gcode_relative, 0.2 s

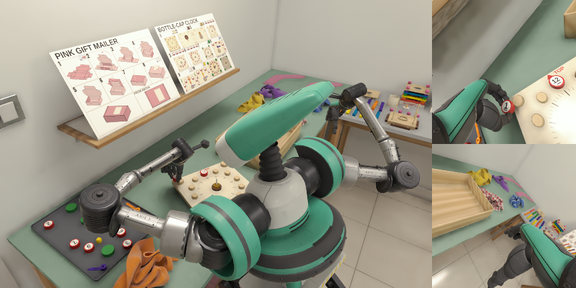R 223 -587 207, 1 2 -100, 65 -76 -1, 96, tips 15 -12 123, 21 106 124, 4 106 125, -13 107 122, -28 104 102. L 519 35 83, -1 1 -100, -99 14 1, 22, tips 14 -28 124, 24 -66 125, 6 -63 125, -10 -43 56, -22 -41 51. Base. Camera -239 528 824, 61 -57 -55, -68 -73 1

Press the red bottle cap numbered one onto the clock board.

T2 G91 G1 X-11.0 Y-49.3 Z2.0 A0.2 B0.0 C6.4 S6.5
